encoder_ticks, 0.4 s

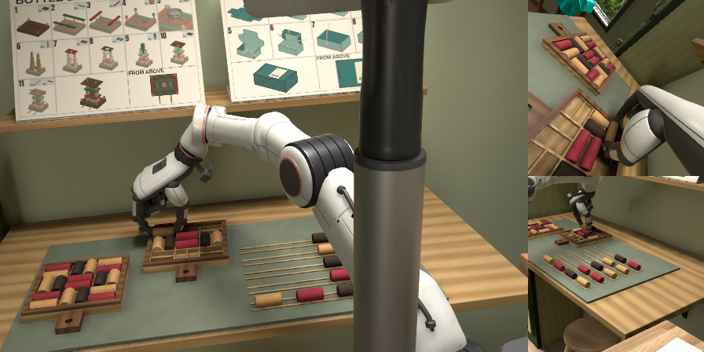R joints -14 46 52 15 68 -102, 798 293 55, 24 -4 -97, 17 99 0, 29, tips 21 32 176, 21 100 178, 9 64 89, -14 61 80, -31 60 72. Torso joints 425. Base. Camera -401 340 629, 90 -23 -36, -27 -96 -6
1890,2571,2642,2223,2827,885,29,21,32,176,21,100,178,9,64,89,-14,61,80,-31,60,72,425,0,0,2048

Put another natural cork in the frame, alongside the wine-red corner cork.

1889,2573,2643,2221,2825,886,33,21,29,177,21,103,178,9,64,89,-14,61,79,-31,60,72,425,0,0,2048
